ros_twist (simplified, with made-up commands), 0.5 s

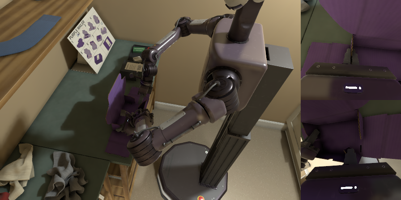R 432 -37 861, 15 35 -93, 8 -94 -34, 0. L 494 150 824, 69 4 -73, 7 -100 1, 2. Base. Camera 185 756 1823, 15 -64 -75, -96 -27 4

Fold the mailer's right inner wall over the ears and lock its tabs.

right_twist: {linear: {x: 0.009, y: -0.235, z: 0.071}, angular: {x: 0.56, y: -0.15, z: -0.17}}
right_gripper: {position: 0.000}
left_twist: {linear: {x: -0.001, y: -0.002, z: 0.001}, angular: {x: -0.02, y: -0.01, z: 0.00}}
left_gripper: {position: 0.000}
cmd_vel: {linear: {x: 0.000, y: 0.000}, angular: {z: 0.000}}
